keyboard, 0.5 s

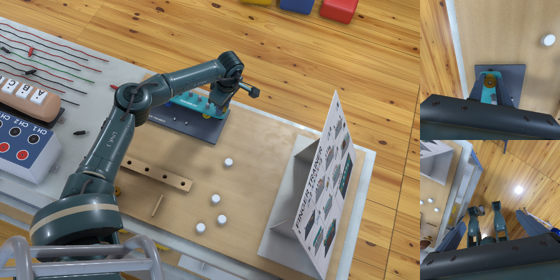R 174 890 64, 0 100 0, 31 0 -95, 110. L 114 1136 769, 0 100 1, -58 0 -82, 25. Base. Camera 1217, 6 87 50, 100 -7 0

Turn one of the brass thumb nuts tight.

L> e39 x6
